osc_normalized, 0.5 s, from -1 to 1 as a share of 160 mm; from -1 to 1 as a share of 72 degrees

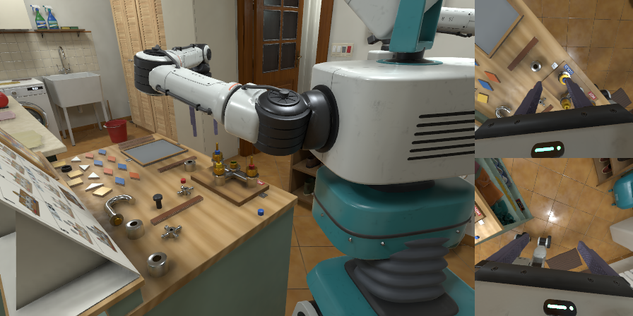R 383 -217 259, 0 0 -100, 0 -100 0, 128. L 544 340 164, 0 -1 -100, -2 -100 1, 62. Base. Camera -369 389 481, 89 -16 -42, -18 -98 -2

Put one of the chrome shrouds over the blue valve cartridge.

[0.000, 0.000, 0.000, 0.000, 0.000, 0.000, -1.00, 0.203, 0.368, -0.381, 0.000, 0.002, 0.134, 0.03, 0.000, 0.000, 0.000]
